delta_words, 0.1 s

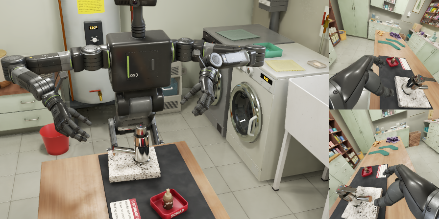R -277 644 1060, 76 64 4, 5 0 -100, 80, tips 15 -1 124, 24 94 126, 7 94 125, -10 40 66, -22 39 60. L 96 613 1180, -68 65 -35, -46 0 89, 79, tips 15 1 125, 23 -94 126, 6 -94 126, -10 -40 66, -21 -39 60. Base. Camera 850, 0 47 88, 100 0 0

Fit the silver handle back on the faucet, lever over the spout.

R right 0 tipaway 0 close 1t500500500i500500500m500500500r500500500l500500500 L right 3 down 1 tipaway 0t500500500i500500500m500500500r500500500l500500500 B500500500
